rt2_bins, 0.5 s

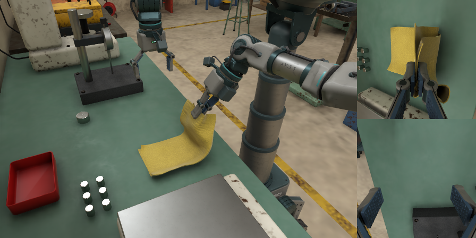R 466 -42 191, 0 0 -100, 100 3 0, 96. L 398 133 130, 50 -20 -84, -86 -2 -50, 3. Base. Camera 688 670 560, -32 -74 -60, -92 40 -1

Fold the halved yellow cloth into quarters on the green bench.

0 128 128 128 128 128 128 0 135 128 132 127 140 128 255 128 128 128
